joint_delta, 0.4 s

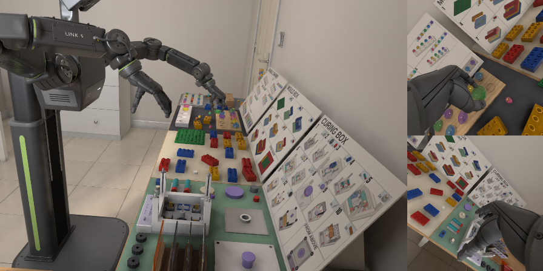R joints 19 116 -5 136 90 -55 49, 397 -313 245, 0 0 -100, 100 0 0, 81, tips 13 -10 103, 18 89 104, 3 90 105, -11 90 102, -24 88 86. L joints 99 56 -113 88 80 -40 26, 618 301 85, 1 0 -100, -97 22 -1, 19, tips 13 -17 104, 13 -60 105, 5 -38 53, -8 -34 48, -18 -34 44. Torso joints 635. Base. Camera 545 -1159 515, 1 93 -36, 100 2 8

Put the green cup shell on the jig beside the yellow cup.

R498500501500499500501500 L565730476697477457449485t500491499i501508498m500500500r499499500l500500500 B500500500
